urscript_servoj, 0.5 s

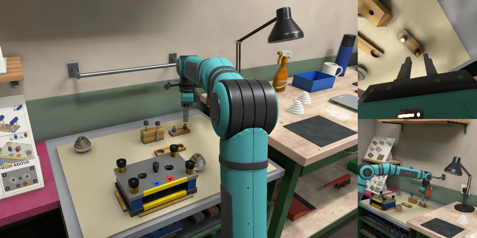R joints 41 16 85 0 78 100, 638 -494 83, -1 0 -100, 64 -77 -1, 32. Camera 8 333 601, 56 -69 -45, -77 -64 4
servoj([0.7081, 0.2857, 1.4901, -0.0008, 1.3673, 1.7441])
rq_move(181)

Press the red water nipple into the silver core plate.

servoj([0.7082, 0.2897, 1.5148, -0.0008, 1.3386, 1.7440])
